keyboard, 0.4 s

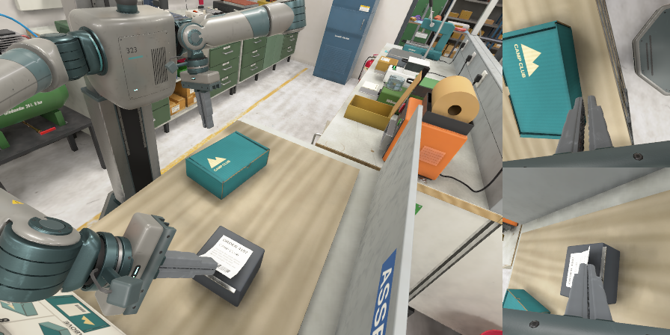R -25 445 244, 67 64 36, -34 71 -62, 0. L -89 456 749, 21 97 -16, -76 26 59, 7. Base. Camera 584, 8 64 76, 99 -12 0

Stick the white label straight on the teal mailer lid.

R> d7 r43 w13 k5 j3 L> z2
